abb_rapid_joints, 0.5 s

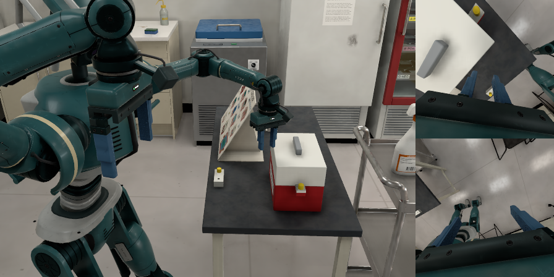R joints -6 133 37 92 -44 109 -153, 345 -335 571, 0 0 -100, 0 -100 0, 110. L joints 88 71 -91 101 -92 88 -17, 439 381 224, 0 1 -100, -74 -68 0, 34. Torso joints 456. Base. Camera 645 -828 880, -29 84 -46, 95 31 -2
T_ROB_R: MoveAbsJ [-6.4,132.6,36.8,91.8,-43.6,109.2,-153.0], vmax, fine, tool0;
T_ROB_R: g_MoveTo 110.0;
T_ROB_L: MoveAbsJ [87.6,70.7,-90.6,101.2,-91.6,87.5,-17.0], vmax, fine, tool0;
T_ROB_L: g_MoveTo 34.2;
Set_torso [456.3];
Set_base [0.0,0.0,0.0];

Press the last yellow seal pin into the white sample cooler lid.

T_ROB_R: MoveAbsJ [-6.3,132.6,36.8,91.9,-43.7,109.1,-153.0], vmax, fine, tool0;
T_ROB_L: MoveAbsJ [80.3,86.7,-93.3,113.5,-96.2,78.4,1.9], vmax, fine, tool0;
Set_base [-0.1,0.2,0.0];
